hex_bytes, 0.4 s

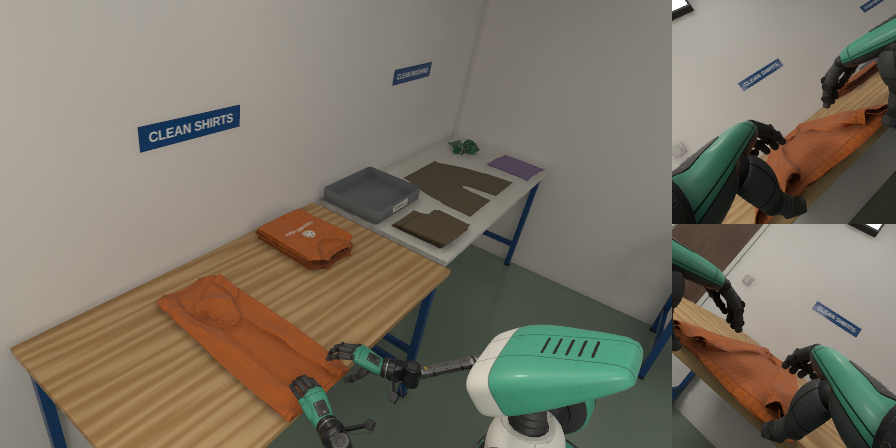R 139 1125 1032, -70 68 23, -64 -73 22, 79, tips 15 0 124, 21 94 126, 4 93 126, -12 94 122, -27 94 107. L 48 1125 915, -36 69 62, 34 72 -60, 78, tips 15 0 124, 21 -94 125, 4 -94 126, -13 -94 122, -27 -93 108. Base. Camera 1964, 6 51 86, 99 -11 0

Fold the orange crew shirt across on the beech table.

7E77A777B88D7ED7FE2E08008008008008008008008008008008008008008008007F986D76E7837E77E52F18008008008008008008008008008008008007F47F67F2800800800
